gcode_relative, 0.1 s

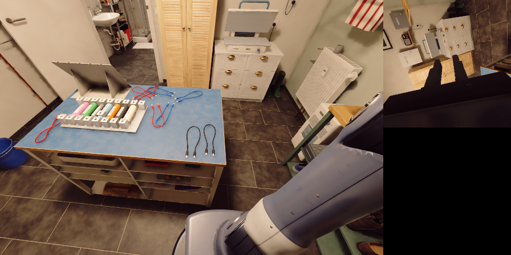R 502 -397 621, 85 -28 -45, -47 -1 -88, 25. Base. Camera 20 156 692, 68 1 -74, 2 -100 0

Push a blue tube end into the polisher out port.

G91 G1 X-0.1 Y-0.8 Z-0.2
M100 (base) -0.2 -10.5 1.3
